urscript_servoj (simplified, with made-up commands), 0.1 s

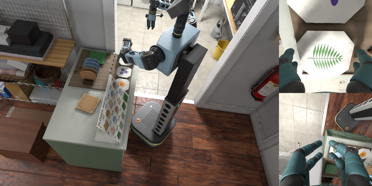R joints 65 61 -56 119 -95 106 98, 416 -248 1147, 0 0 -100, -71 71 0, 16, tips 19 -16 131, 19 16 131, -19 16 131, -19 -16 131. L joints 55 -6 -88 43 -119 69 87, 482 -28 844, 0 0 -100, 83 56 0, 112, tips 19 80 122, 19 -81 122, -19 -81 122, -19 81 122. Torso joints 851. Base. Camera -324 917 2142, 30 -48 -83, -76 -64 9
right: servoj([1.1302, 1.0709, -0.9747, 2.0747, -1.6581, 1.8418, 1.7127])
right: rq_move(220)
right: set_thumb([0.019, -0.016, 0.131])
right: set_index([0.019, 0.016, 0.131])
right: set_middle([-0.019, 0.016, 0.131])
right: set_ring([-0.019, -0.016, 0.131])
left: servoj([0.9651, -0.0979, -1.5298, 0.7472, -2.0733, 1.2077, 1.5256])
left: rq_move(0)
left: set_thumb([0.019, 0.080, 0.122])
left: set_index([0.019, -0.081, 0.122])
left: set_middle([-0.019, -0.081, 0.122])
left: set_ring([-0.019, 0.081, 0.122])
set_torso([0.851])
set_base([0.000, 0.000, 0.0000])

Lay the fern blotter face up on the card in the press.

right: set_index([0.019, 0.017, 0.131])
right: set_middle([-0.019, 0.017, 0.131])
left: servoj([0.9593, -0.1043, -1.5332, 0.7321, -2.0777, 1.1936, 1.5228])
left: set_thumb([0.019, 0.069, 0.130])
left: set_index([0.019, -0.071, 0.128])
left: set_middle([-0.019, -0.068, 0.130])
left: set_ring([-0.019, 0.069, 0.130])
set_base([0.000, 0.000, 0.0001])
